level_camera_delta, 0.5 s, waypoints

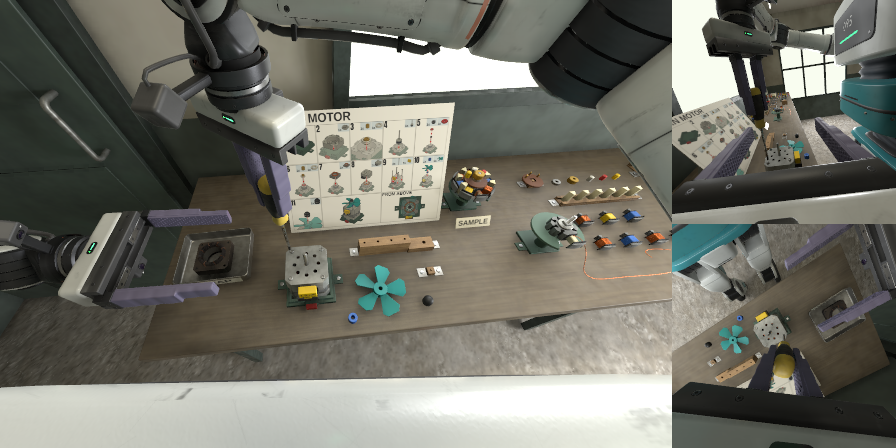R -98 287 253, 0 100 0, -84 0 55, 29. L -182 315 182, 99 6 11, 11 0 -99, 113. Base. Head -1 54. Camera 1353, 0 81 59, 100 0 0

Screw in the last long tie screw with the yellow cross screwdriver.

R504500479500371500472 L500500501 B500500500
